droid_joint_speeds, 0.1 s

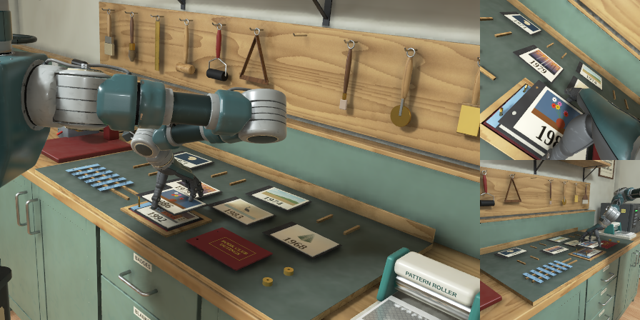R joints 79 71 -109 133 29 -78 113, 427 -248 77, 4 8 -100, 82 -57 -1, 96, tips 14 -11 123, 24 127 113, 5 115 124, -15 127 113, -28 76 109. Torso joints 711. Base. Camera -817 -535 612, 95 8 -31, 11 -99 6

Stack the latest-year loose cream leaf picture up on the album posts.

[-0.04, -0.24, 0.05, -0.11, 0.04, -0.09, 0.09, 0.00, 0.000, 0.000, 0.000, 0.000, 0.000, 0.000, 0.000, 0.000, 0.000, 0.000, 0.000, 0.000, 0.000, 0.000, 0.000, 0.000, 0.000, 0.000, 0.00]
